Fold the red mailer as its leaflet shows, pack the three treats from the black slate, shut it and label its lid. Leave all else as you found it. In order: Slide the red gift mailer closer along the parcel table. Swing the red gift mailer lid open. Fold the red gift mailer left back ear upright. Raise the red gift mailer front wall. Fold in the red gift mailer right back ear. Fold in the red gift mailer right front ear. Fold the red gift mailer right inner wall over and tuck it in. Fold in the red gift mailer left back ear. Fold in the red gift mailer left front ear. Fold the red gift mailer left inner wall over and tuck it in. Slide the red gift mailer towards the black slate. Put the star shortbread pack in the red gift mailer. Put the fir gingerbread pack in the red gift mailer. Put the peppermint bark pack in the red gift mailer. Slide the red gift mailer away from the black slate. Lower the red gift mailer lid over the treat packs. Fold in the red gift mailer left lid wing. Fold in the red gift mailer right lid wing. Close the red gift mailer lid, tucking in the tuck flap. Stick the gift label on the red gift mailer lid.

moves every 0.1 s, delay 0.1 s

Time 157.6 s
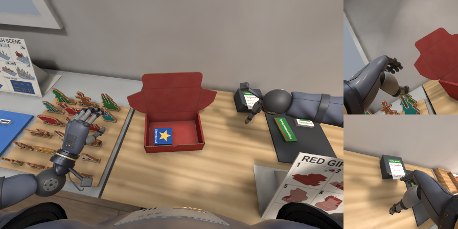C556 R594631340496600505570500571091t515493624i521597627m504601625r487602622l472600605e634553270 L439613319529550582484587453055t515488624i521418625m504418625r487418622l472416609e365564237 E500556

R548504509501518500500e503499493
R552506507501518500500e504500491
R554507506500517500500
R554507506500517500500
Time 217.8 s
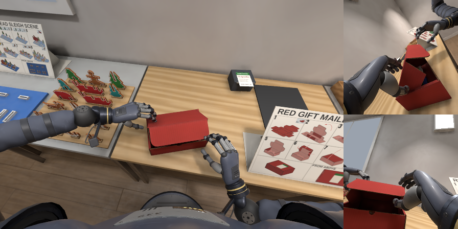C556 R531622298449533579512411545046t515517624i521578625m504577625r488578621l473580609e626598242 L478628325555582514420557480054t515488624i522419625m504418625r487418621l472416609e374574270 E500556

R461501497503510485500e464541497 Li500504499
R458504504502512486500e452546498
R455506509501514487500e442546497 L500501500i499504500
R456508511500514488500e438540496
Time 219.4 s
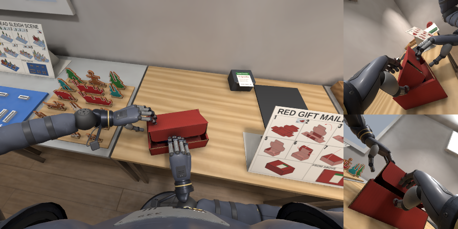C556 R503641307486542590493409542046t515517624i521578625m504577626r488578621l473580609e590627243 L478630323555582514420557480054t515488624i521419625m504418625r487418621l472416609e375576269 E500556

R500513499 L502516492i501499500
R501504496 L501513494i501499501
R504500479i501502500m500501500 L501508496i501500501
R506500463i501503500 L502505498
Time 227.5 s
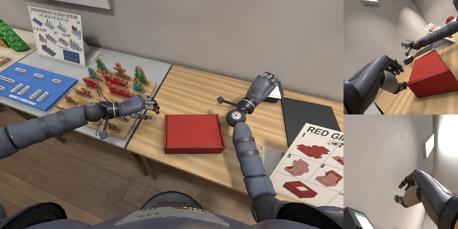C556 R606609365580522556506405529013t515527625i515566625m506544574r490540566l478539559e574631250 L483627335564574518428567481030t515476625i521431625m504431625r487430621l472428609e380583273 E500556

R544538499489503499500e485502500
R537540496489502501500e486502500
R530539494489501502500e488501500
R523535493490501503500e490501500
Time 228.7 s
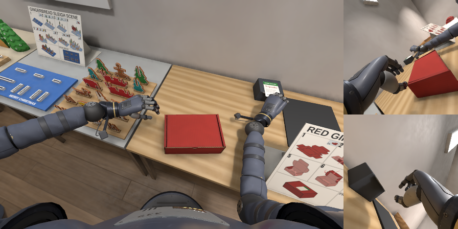C556 R631637361581538544511416553013t515527625i515566625m506544574r490540566l478539559e564632250 L483627335564574518428567481030t515476625i521431625m504431625r487430621l472428609e380583273 E500556

R505514518494499503500
R508518526493499504500
R508513525496499503500
R506506522
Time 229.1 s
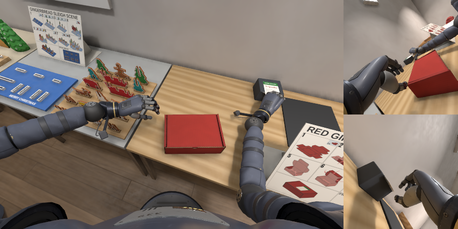C556 R633642369579544542513420559013t515527625i515566625m506544574r490540566l478539559e565631257 L483627335564574518428567481030t515476625i521431625m504431625r487430621l472428609e380583273 E500556

R504501520499500501500
R503500515
R501500508
hold
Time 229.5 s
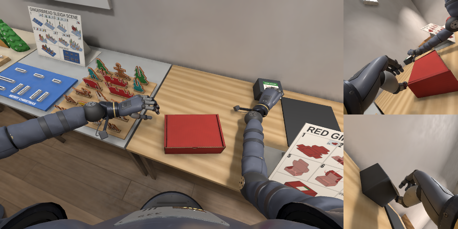C556 R634643376579546542514421560013t515527625i515566625m506544574r490540566l478539559e568627265 L483627335564574518428567481030t515476625i521431625m504431625r487430621l472428609e380583273 E500556

hold
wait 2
Rt500505500i500496500
Rt500507500i500495500
Ri500494500
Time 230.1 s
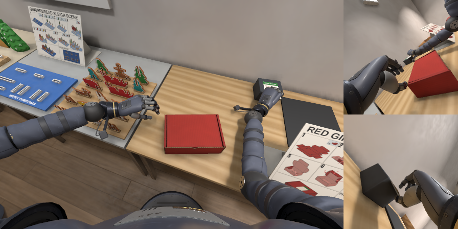C556 R634643376578546542514421560011t515528625i515566626m506543574r490540566l478539559e568627266 L483627335564574518428567481030t515476625i521431625m504431625r487430621l472428609e380583273 E500556

Rt501505500i501494500
Rt501505500i501494500
Rt500505500i501494500
Rt500505500i501494500
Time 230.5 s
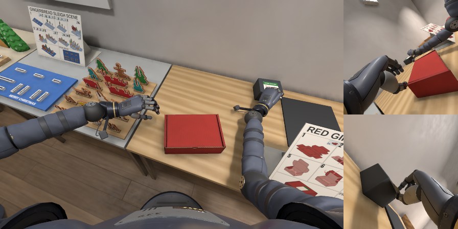C556 R634643376578546542514421560000t515536625i516558626m506543574r490540566l478539559e568627266 L483627335564574518428567481030t515476625i521431625m504431625r487430621l472428609e380583274 E500556

Rt500505500i501494500
Rt500503499
Rt501507497i501492496m500500498r500501498l501500498
R501501500t501509496i501491496m500500497r500500497
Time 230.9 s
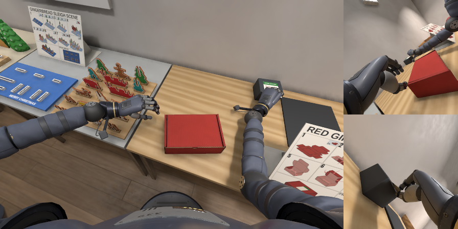C556 R634643376578546542514421560000t515539625i517554626m506543574r490540566l478539559e568627266 L483627335565574518428567481030t515476625i521431625m504431625r487430621l472428609e380583274 E500556

Rm500500497r500500497l501500497
Rt500506498m500500497r500500497
Rm500500497r500500497l501500498
Rm500500497r500500497l500500498
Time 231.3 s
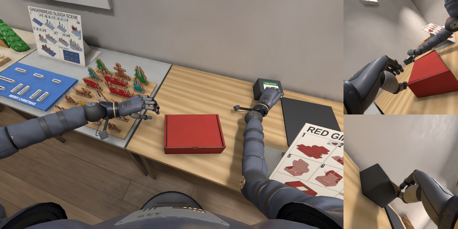C556 R635643376578546542514421560000t516541624i516554626m506544570r490540562l479539556e569627266 L483627335564574518428567481030t515476625i521431625m504431625r487430621l472428609e380583274 E500556

hold
R499498494m500500497r500501497l500500498
R497494488
R494490481m500500497r500501498l500501498
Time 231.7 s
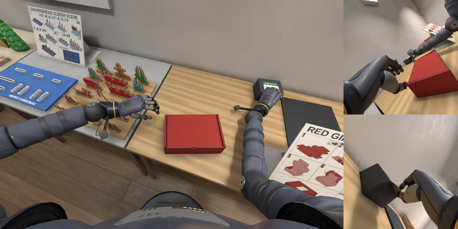C556 R635643376578546542514421560000t517541624i516554626m506544567r490540559l479539554e568627265 L483627335564574518428567481030t515476625i521431625m504431625r487430621l472428609e380583273 E500556

R494485478
R494481478t500506498m500501498r499501499e481506483
R494477480e483505484
R492468483m500501498r500501499l500501499e480503489
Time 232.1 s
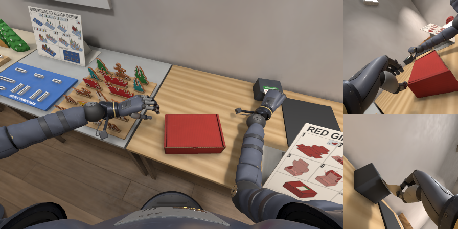C556 R632637367578546542514421560000t515541624i516553625m507544564r490541557l478540552e560630259 L483627335565574518428567481030t515476625i521431625m504431625r487430621l472428609e380583274 E500556

R489459486e481501492
R479461487500498499500e494503485
R468472488500496499500r499501499l500501499e510506473
R457485488500494500500e517506466
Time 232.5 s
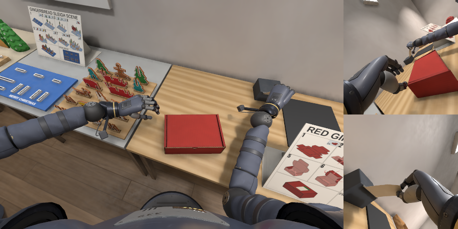C556 R626622361578546543513421560000t515541624i516553625m507545562r490542556l478541551e554632253 L483627335565574518428567481030t515476625i521431625m504431625r487430621l472428609e380583273 E500555

R450493488500493500500e518504466
R447496488500493500500e519502469
R446496488500493500500e522501474
R446497487500492500500e524499479
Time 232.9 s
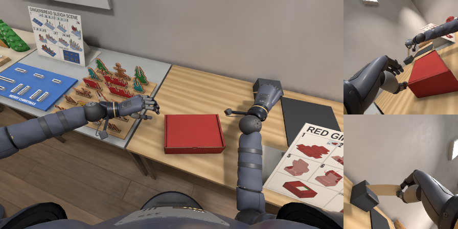C556 R605617356574546550508421561000t515541624i517553625m507545562r489543556l478542551e561634239 L483627335564574518428567481030t515476625i521431625m504431625r487430621l472428609e380583274 E500556

R447497487500492500500e524498485
R448497485500494500500e522497491
R448498483500496500500e520497497 L501500500
R449498480e514497500 L509501499500502500500
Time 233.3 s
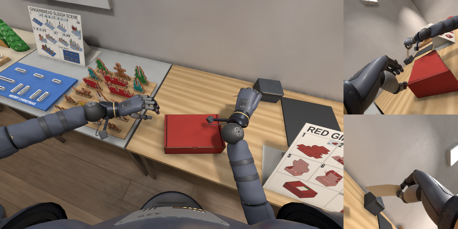C556 R582616350568546558501421561000t515541624i517553625m507545562r489543556l478542551e570633232 L483626335564574518428567481030t515476625i521431625m504431625r487430621l472428609e380583274 E500556

R450498477500499500500e504499501 L518502497500504500500
R451498476e500500506 L523502496500506500500
R451498476e496502509 L524503496500506500500
R451498476e493502513 L524502496500506500500
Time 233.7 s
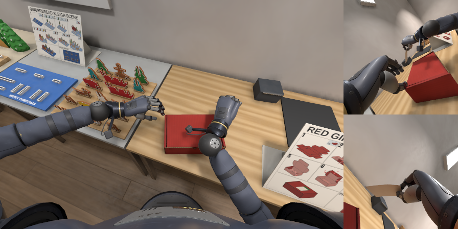C556 R560615340566546559500421562000t515541624i517553625m507545562r489543556l478542551e574632232 L489627334565574514427567484030t515476625i521431625m504431625r487430621l472428609e383584278 E500556

R450498475e490502517 L523503496500505500500
R450498475e480503511 L523502497500505500500
R453498477e470503502 L522502496500505500500
R469498485 L514501497500504500500
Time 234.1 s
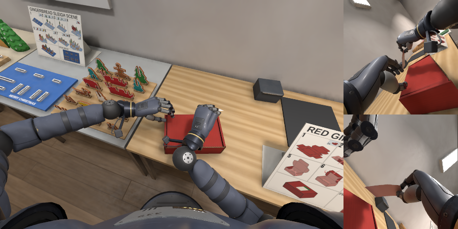C556 R539615329566546559500421562000t515541624i517553625m507545562r489543556l478542551e569633237 L500628332566574509426567490030t515476625i521431625m504431625r487430621l472428609e389586284 E500556

R488499495 L505500499
R499500500
hold
hold
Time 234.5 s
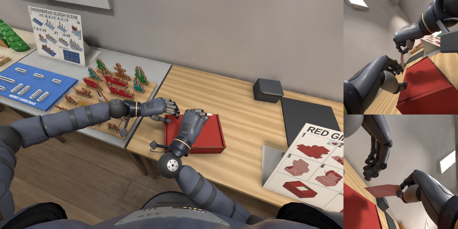C556 R531614326567546559500421561000t515541624i517553625m507545562r489543556l478542551e563634237 L503629332567574506426567493030t515476625i521431625m504431625r487430621l472428609e392587287 E500556

hold
R499516497500501500500
R499531493500503500500
R500531489
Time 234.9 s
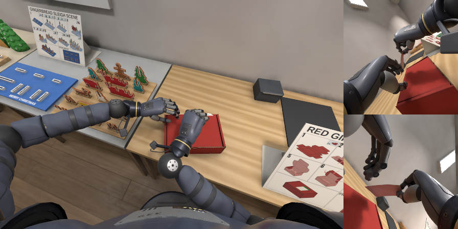C556 R531617325567546559500421561000t515541624i517553625m507545562r489543556l478542551e563634236 L503629332567574506426567493030t515476625i521431625m504431625r487430621l472428609e392587286 E500556

R500523488
R500520487
R500519487 L503500500
R500519489e505500495 L520501500
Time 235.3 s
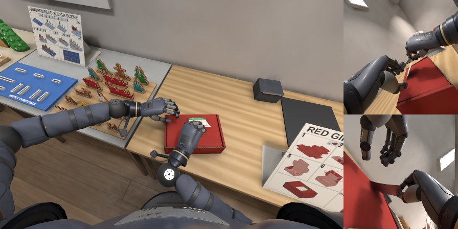C556 R531628320568546557501421561000t515541624i517553625m507545562r489543556l478542551e564633231 L503629332567574506426567493030t515476625i521431625m504431625r487430621l472428609e392587286 E500556

R500519491 L538503500
R502512495 L547505501
R501505498 L548505501
L545506500
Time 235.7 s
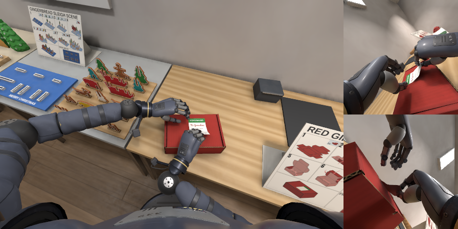C556 R531635316568546557501421561000t515541624i517553625m507545562r489543556l478542551e566633229 L517630332567574506426567493030t515476625i521431625m504431625r487430621l472428609e400590293 E500556

L540509500
L528512500
L515513500
L505513500
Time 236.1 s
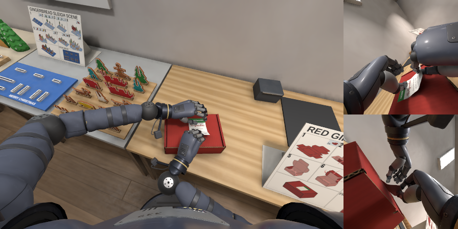C556 R531635316568546557502421561000t515541624i517553625m507545562r489543556l478542551e565633229 L533634332567574506426567493030t515476625i521431625m504431625r487430621l472428609e414594298 E500556

L500512500
L500509499
Lt500506501
Lt500508501
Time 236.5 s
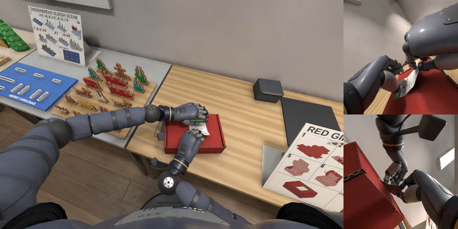C556 R531635316568546557502421561000t515541624i517553625m507545562r489543556l478542551e566633229 L535638332567574507426567493024t515469623i521431625m504431625r487430621l472428609e416597298 E500556

L500504499t500510502
Lt500511502
Lt500513502
Rt500505498i501494498 Lt500514502
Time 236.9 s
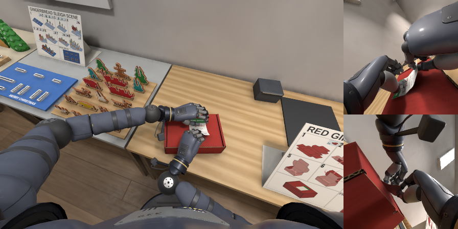C556 R531635316568546557501421561000t515541624i517553625m507545562r489543556l478542551e566633229 L535638332567574506426567493024t515469623i521431625m504431625r487430621l472428609e416597298 E500556

Rt500502499i500498499 Lt501515502
Rt500499500i500501500 Lt501516503
Rt500498500i500502500 Lt501517503
Rt500496500i500503500 Lt501518503
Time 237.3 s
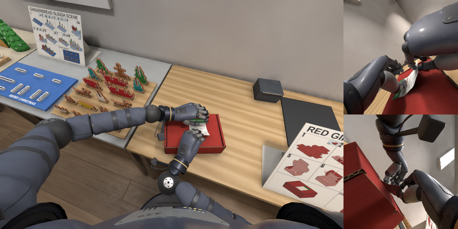C556 R531635316568546557502421561000t515541624i516553625m507545562r489543556l478542551e566633229 L535638332567574507426567493025t515470623i521431625m504431625r487430621l472428609e416597298 E500556

Rt500495500i499505500 Lt501518502
Rt500493500i499506500m500499505r500499504l501498503 Lt501519502
Rt499493500m500499504r500499503l500499503 Lt501520502
Rt499494501m500499507r500498506l501498505 Lt500521502
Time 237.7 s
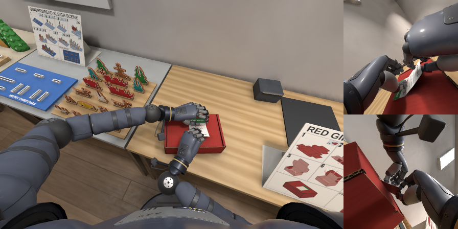C556 R531635316568546557502421561001t516535624i516558625m507545564r489542557l478541551e565633229 L535637332567574507426567493026t515471624i521431625m504431625r487430621l472428609e416597298 E500556

Ri500502501l500499503 Lt500522502
Rm500501504
Rt498499500m500500502r500500502l501500502 Lt500523501
Rm500500502r500500502l501500502 Lt501523501
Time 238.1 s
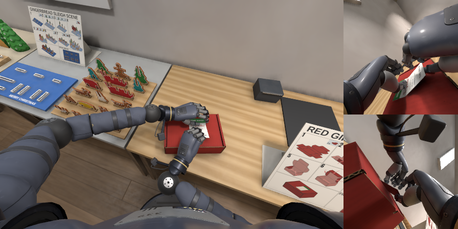C556 R531635316568546557502421561008t516530625i516562626m507544570r490540562l478540556e565633229 L535637332567574507426567493026t515472624i521431625m504431625r487430621l472428609e416597298 E500556

Rt498500500m499500502 Lt501524501
Rt499501500m499500502r500500502l500500502
Rt499501500m500500502 Lt501524501
Rt499501500r500500502 Lt501525501
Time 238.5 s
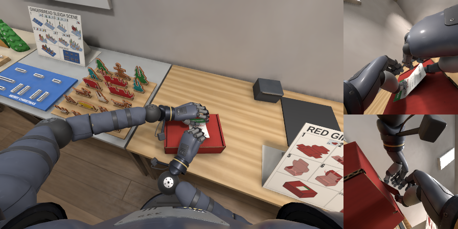C556 R531635316568546557502421561008t515530625i516562626m506544573r490540564l478539558e565633229 L535637332567574507426567493027t515473624i521431625m504431625r487430621l472428609e416597298 E500556

R500499500t499501500
R500498499t499501500 Lt500525501
R500498496t499501500 Lt500526501
R500499493
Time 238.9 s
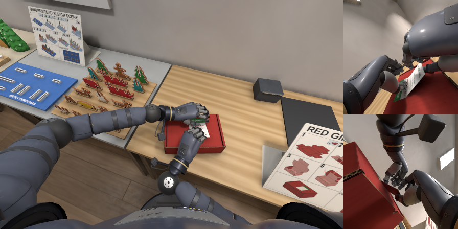C556 R531635316568546557502421561006t515532625i516562626m506544574r490540566l478539559e566633229 L535637332567574506426567493028t515474624i521431625m504431625r487430621l472428609e416597298 E500556

R499499490 Lt500526501
R499500490
R501500491t501500500
R503499492t501500500
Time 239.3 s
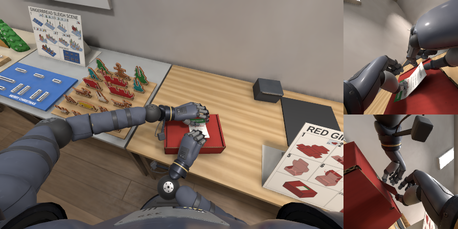C556 R531634313568546557501421561005t514532625i516562626m506544574r490540566l478539559e566633227 L535637332567574507426567493029t516475624i521431625m504431625r487430621l472428609e416597298 E500556

R507498491 Lt499526500
R511496489
R516494488
R517494488e519495492
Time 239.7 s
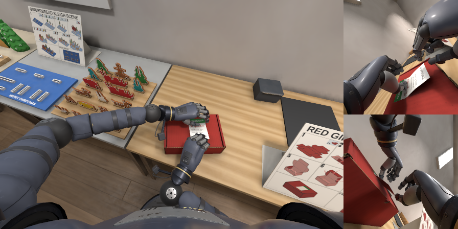C556 R533633308568546557502421561005t515532625i516562626m506544574r490540566l478539559e569632223 L535637332567574506426567493029t516475624i521431625m504431625r487430621l472428609e416597298 E500556

R511496493 Lt499525501
hold
R500500501
Lt499524501
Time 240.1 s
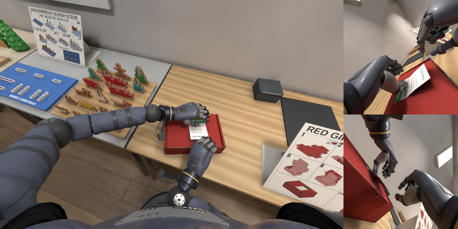C556 R538632305568546557502421561005t515532625i516562626m506544574r490540566l478539559e575631220 L535637332567574506426567493029t516475624i521431625m504431625r487430621l472428609e416597298 E500556

R503499501t500497500i499503500 L497506500t498524501
R521493498t500488500i499511500 L498496500
R542488496500498500500t500481500i499519500 L498485498
R553486495500494499500t500481500i500519500e563475491 L499487486t499518500
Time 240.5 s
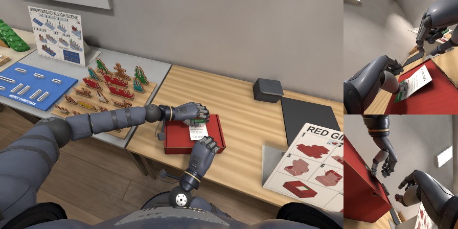C556 R542630304568546557502421561011t515528625i515565626m506544574r490540566l478539559e578630219 L535635332567574506426567493035t515481625i521431625m504431625r487430621l472428609e416596298 E500556

R555487494500490500500i500512499e574463494 L500494471t500507499
R555488493501488500500e579449496 L500498463t501485500
R551488494501488500500 L500499465t501480500
R531493497500492499500 L500506479t501483499
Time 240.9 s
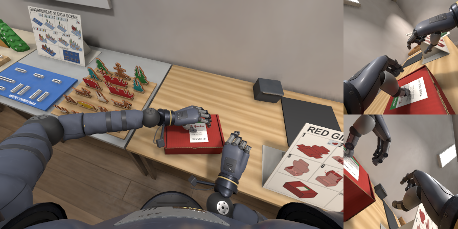C556 R564625302560546566494421561039t515510625i515584625m506544574r490540566l478539559e608614216 L535632322566574506426567493048t514494625i521431625m504431625r487430621l472428609e411594298 E500556

L500512493t500491499
R500500500500500500500 L499515500
R499500500 L499515501
L500509499t500499500
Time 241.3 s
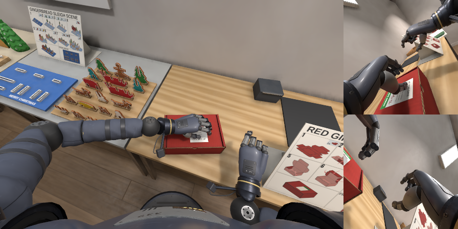C556 R572623301555546570489421560040t515509625i515584625m506544574r490540566l478539559e620603216 L535636316567574506426567493031t515476624i521431625m504431625r487430621l472428609e411597294 E500556

L500503499
L501493500t501505501
L501485504t501506501
L500487521t501503501
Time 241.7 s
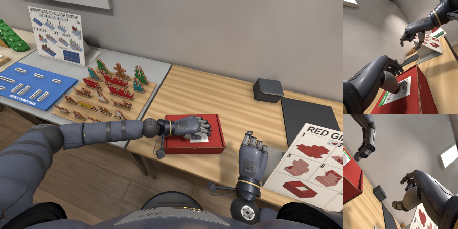C556 R572623301555546570489421560040t515509625i515584625m506544574r490540566l478539559e620603216 L535637316567574506426567493028t515474624i521431625m504431625r487430621l472428609e411598294 E500556

L499494538t500500501
L499497547t500499500
L500500545
L500504528
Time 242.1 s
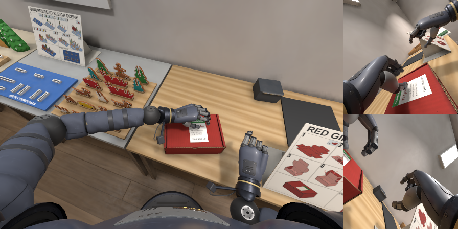C556 R572623301555545570489421560040t515509625i515584625m506544574r490540566l478539559e620603216 L535633330567574506426567493031t515476625i521431625m504431625r487430621l472428609e414594299 E500556

L500510509
L499513500
L499512499
L500508500
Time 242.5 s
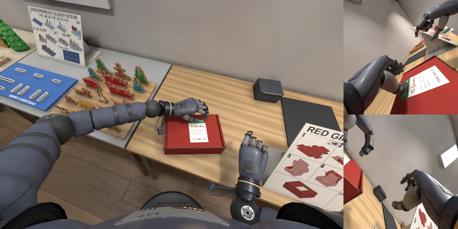C556 R572623301555545570489421560040t515509625i515584625m506544574r490540566l478539559e620603216 L535636337567574506426567493029t515475624i521431625m504431625r487430621l472428609e418595300 E500556

L501504500
L501491500t499507501
L498478499t499508501
L480471498t499504501e475481500
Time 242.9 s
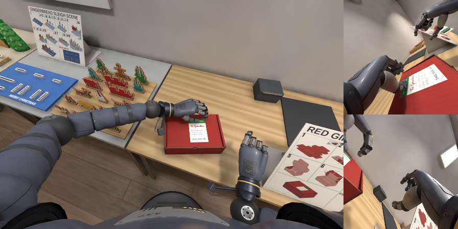C556 R572623301555546570489421560040t515509625i515584625m506544574r490540566l478539559e620603216 L535636337567574506426567493028t515473624i521431625m504431625r487430621l472428609e417595300 E500556

L459472497t500500501e461480491
L448475496t500499500
L446479496
L446483496
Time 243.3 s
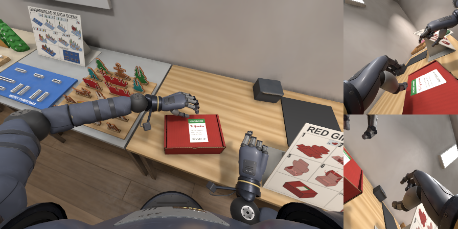C556 R572623301555545570489421560040t515509625i515584625m506544574r490540566l478539559e620603216 L520624336566574507426567493031t515477625i521430625m504431625r487430621l472428609e403586297 E500556

L446486495t500499500
L445487495
L448489495
L468493498
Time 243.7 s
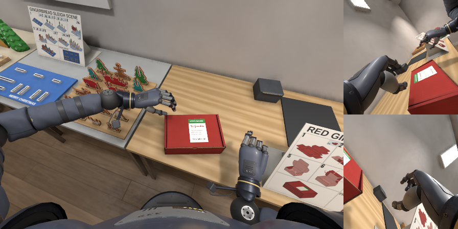C556 R572623301555546570489421560040t515509625i515584625m506544574r490540566l478539559e620603216 L497618334566574507426567493030t515476624i521430625m504431625r487430621l472428609e386579285 E500556

L489498499
hold
L502501501
hold
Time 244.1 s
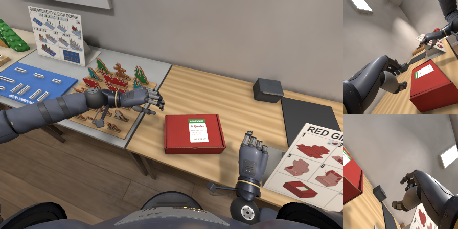C556 R572623301555545570489421560040t515509625i515584625m506544574r490540566l478539559e620603216 L488616333567574506426567493030t515475625i521430625m504431625r487430621l472428609e382576281 E500556

hold
R499499499
hold
hold
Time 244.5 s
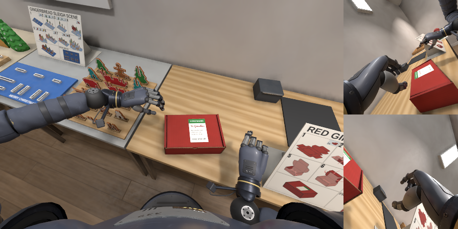C556 R572623301555545570489421560040t515509625i515584625m506544574r490540566l478539559e620603216 L489616333567574506426567493030t515475625i521430625m504431625r487430621l472428609e382577281 E500556

hold
hold
R499500500
hold
hold
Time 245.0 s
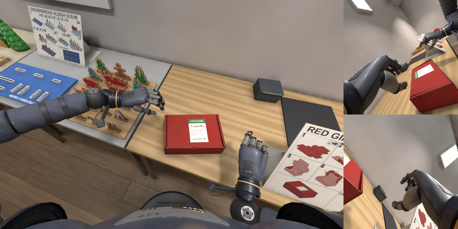C556 R572623301555546570489421560040t515509625i515584625m506544574r490540566l478539559e620603216 L489616333567574506426567493030t515475625i521430625m504431625r487430621l472428609e382577281 E500556

hold
hold
hold
hold
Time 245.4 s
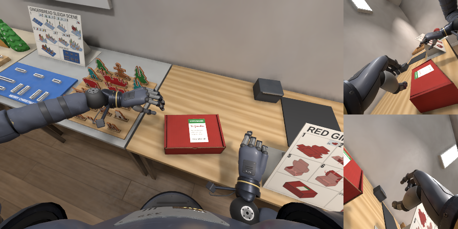C556 R572623301555546570489421560040t515509625i515584625m506544574r490540566l478539559e619603216 L489616333567574506426567493030t515475625i521430625m504431625r487430621l472428609e382577281 E500556

hold
hold
hold
hold
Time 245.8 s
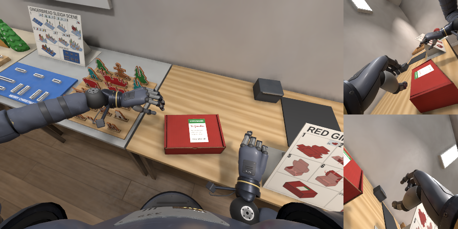C556 R572623301555546570489421560040t515509625i515584625m506544574r490540566l478539559e619603216 L489616333567574506426567493030t515475625i521430625m504431625r487430621l472428609e382577281 E500556

done
